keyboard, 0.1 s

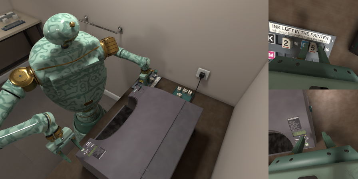R -292 771 305, 44 85 -29, -55 0 -83, 60. L 89 992 965, 15 98 -10, -56 0 -83, 34. Base. Camera 1041, -1 74 67, 100 2 0

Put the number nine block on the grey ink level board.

L> d18 r8 s4 e1 j1 z4
